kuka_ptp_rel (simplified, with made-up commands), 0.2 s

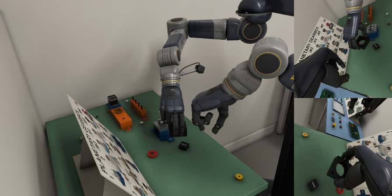R joints 46 88 -95 94 99 -50 -19, 505 -97 139, 1 0 -100, 46 89 0, 55, tips 15 11 125, 23 81 125, 6 81 125, -10 43 56, -22 42 51. L joints 34 76 -62 94 78 -81 -2, 510 65 235, 0 0 -100, -57 82 0, 8, tips 15 -30 124, 15 -64 125, 6 -43 74, -10 -40 65, -22 -39 60. Torso joints 558. Base. Camera 846 462 607, -35 -81 -47, -90 44 -9

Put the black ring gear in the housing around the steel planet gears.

R: PTP_REL {A1 5.49, A2 -2.36, A3 3.06, A4 -2.73, A5 7.49, A6 -7.97, A7 -17.49}
R: GRIP(40.4)
L: PTP_REL {A1 0.06, A2 -0.20, A3 -0.14, A4 0.03, A5 -0.13, A6 0.13, A7 -0.08}
L: GRIP(8.8)
SET_torso({t1 1.4})
